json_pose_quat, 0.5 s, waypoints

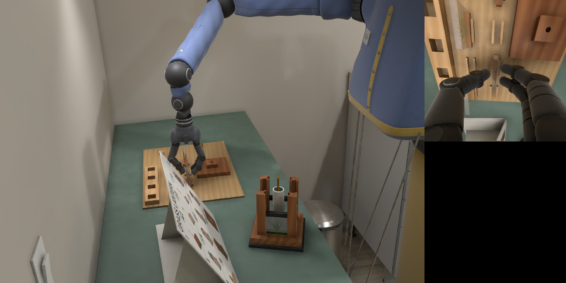R 740 -194 73, 1 0 -100, -100 -6 -1, 20, tips 0 -22 176, 15 20 178, -15 20 178. Base. Camera 707 1293 850, -4 -91 -41, -100 7 -6
{"arm": {"position": [0.740, -0.194, 0.073], "rotation": [0.002, -0.728, 0.686, -0.003], "gripper": 0.020, "thumb": [0.000, -0.022, 0.176], "index": [0.015, 0.020, 0.178], "middle": [-0.015, 0.020, 0.178]}, "base": [0.000, 0.000, 0.000]}

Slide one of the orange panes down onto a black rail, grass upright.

{"arm": {"rotation": [0.003, -0.727, 0.686, -0.004], "gripper": 0.010, "thumb": [0.000, -0.017, 0.176], "index": [0.015, 0.016, 0.178], "middle": [-0.015, 0.015, 0.178]}}
